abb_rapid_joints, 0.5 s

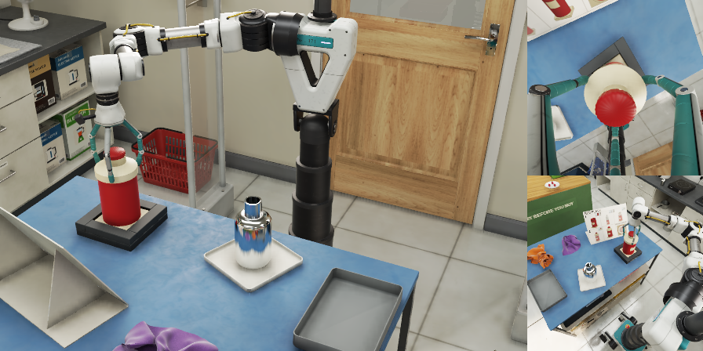R joints 77 68 -70 105 87 -99 -165, 534 -432 200, -1 0 -100, -94 -34 1, 112, tips 0 -62 199, 54 32 200, -55 32 199. Torso joints 460. Base. Camera 1949 531 1140, -81 -30 -50, -35 94 0
MoveAbsJ [77.1,68.3,-69.8,104.9,87.1,-99.2,-164.6], vmax, fine, tool0;
g_MoveTo 112.4;
Set_thumb [0.0,-61.7,198.9];
Set_index [54.1,32.0,199.8];
Set_middle [-54.7,31.9,199.5];
Set_torso [459.6];
Set_base [0.0,0.0,0.0];

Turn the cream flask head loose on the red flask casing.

MoveAbsJ [76.4,68.4,-68.9,105.0,87.0,-99.2,-141.1], vmax, fine, tool0;
g_MoveTo 125.3;
Set_thumb [0.0,-70.8,198.8];
Set_index [60.4,35.9,199.7];
Set_middle [-61.1,35.3,199.4];
